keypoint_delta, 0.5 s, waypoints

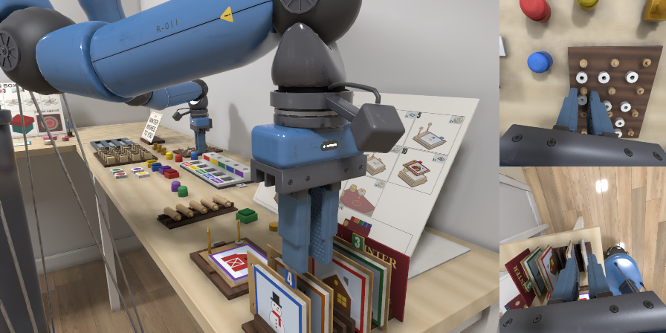R 52 171 317, 0 100 0, -86 0 -51, 19. L -193 296 1364, 0 100 0, -40 0 92, 18. Base. Camera 317, 0 26 97, 100 2 0

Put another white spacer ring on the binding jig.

R500500500 L500490499504499495498499507 B500500500
